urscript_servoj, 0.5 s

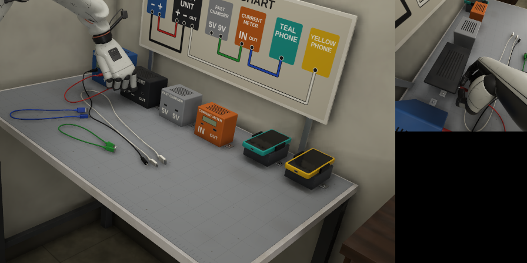R joints -45 48 67 -45 67 119, 658 490 44, 21 46 -86, 34 -86 -37, 0, tips 21 52 154, 26 83 157, 9 64 89, -14 60 80, -32 59 73. Torso joints 460. Base. Camera 128 -1012 674, 45 78 -44, 89 -44 14
servoj([-0.7879, 0.8421, 1.1744, -0.7797, 1.1777, 2.0718])
rq_move(255)
set_thumb([0.021, 0.052, 0.154])
set_index([0.026, 0.083, 0.157])
set_middle([0.009, 0.064, 0.089])
set_ring([-0.014, 0.060, 0.080])
set_little([-0.032, 0.059, 0.073])
set_torso([0.460])
set_base([0.000, 0.000, 0.0000])

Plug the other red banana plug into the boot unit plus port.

servoj([-0.7879, 0.8413, 1.1758, -0.7797, 1.1767, 2.0721])
rq_move(247)
set_thumb([0.023, 0.048, 0.154])
set_index([0.025, 0.086, 0.157])
set_middle([0.008, 0.062, 0.103])
set_ring([-0.014, 0.058, 0.088])
set_little([-0.030, 0.055, 0.083])
set_base([0.000, 0.000, -0.0001])
